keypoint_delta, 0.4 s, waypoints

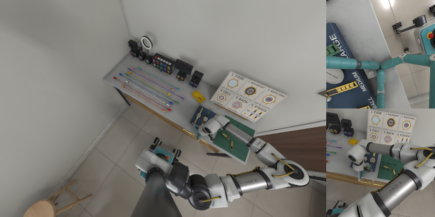R 302 974 140, 1 100 0, -99 1 -10, 6, tips 0 -10 165, 7 4 166, -9 6 166. Base. Camera 951, 0 93 36, 100 1 0

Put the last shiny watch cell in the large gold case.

R500494499495500500507500501t500503500i498498499m503497499 B500500500
